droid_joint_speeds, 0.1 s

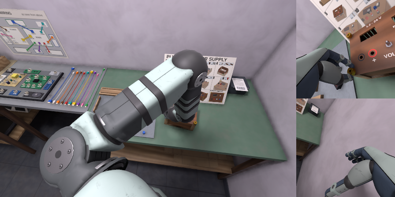R joints 166 -1 -85 100 -79 -37 -11, 332 -454 549, 0 0 -100, 100 0 0, 81, tips 13 -10 103, 18 89 104, 3 90 105, -11 90 102. L joints 111 -10 7 106 38 9 69, 472 254 94, -1 1 -100, -54 -84 -1, 0, tips 5 -29 105, 23 -46 106, 6 -37 59, -8 -35 52. Torso joints 837. Base. Head 43 52. Camera 108 50 763, 45 42 -79, 69 -73 0

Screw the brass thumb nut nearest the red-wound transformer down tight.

[0.00, 0.00, 0.00, 0.00, 0.00, 0.00, 0.00, 0.00, 0.000, 0.000, 0.000, 0.000, 0.000, 0.000, 0.000, 0.000, 0.000, 0.000, 0.000, 0.000, 0.00, 0.00, 0.00, 0.00, 0.00, 0.00, 0.00, 0.96, -0.012, 0.014, 0.004, 0.012, -0.016, 0.003, 0.000, 0.000, 0.000, 0.000, 0.000, 0.000, 0.000, 0.000, 0.000, 0.00, 0.00, 0.00]
